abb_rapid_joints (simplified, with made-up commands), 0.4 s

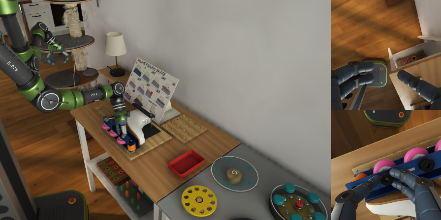R joints -31 18 61 -34 -93 -66, 506 -31 106, -1 6 -100, -16 98 6, 17, tips 0 -17 145, 12 16 146, -12 18 146. L joints 82 2 106 41 -101 104, 203 601 249, 0 0 -100, 100 -7 0, 38, tips 0 28 129, 12 -27 131, -12 -27 130. Torso joints 837. Base. Camera 406 -1079 960, 25 79 -56, 96 -28 3
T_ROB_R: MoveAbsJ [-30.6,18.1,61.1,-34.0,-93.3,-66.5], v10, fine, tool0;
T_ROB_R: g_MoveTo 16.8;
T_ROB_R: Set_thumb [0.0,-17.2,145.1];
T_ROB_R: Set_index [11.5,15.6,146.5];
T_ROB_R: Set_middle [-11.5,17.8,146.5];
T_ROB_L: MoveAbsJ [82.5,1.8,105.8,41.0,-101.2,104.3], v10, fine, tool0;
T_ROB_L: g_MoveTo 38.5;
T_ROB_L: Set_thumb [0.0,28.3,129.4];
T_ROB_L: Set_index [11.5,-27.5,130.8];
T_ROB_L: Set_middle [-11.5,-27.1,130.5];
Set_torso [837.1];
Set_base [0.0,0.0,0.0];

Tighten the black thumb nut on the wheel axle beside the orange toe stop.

T_ROB_R: MoveAbsJ [-26.3,26.0,48.9,-11.0,-110.2,-17.6], v300, fine, tool0;
T_ROB_R: g_MoveTo 2.2;
T_ROB_R: Set_thumb [0.0,-7.2,141.4];
T_ROB_R: Set_index [11.5,6.8,143.4];
T_ROB_R: Set_middle [-11.5,8.6,143.2];
T_ROB_L: Set_thumb [0.0,27.6,129.1];
T_ROB_L: Set_index [11.5,-27.0,130.7];
T_ROB_L: Set_middle [-11.5,-27.2,130.4];
Set_base [0.1,0.1,0.0];
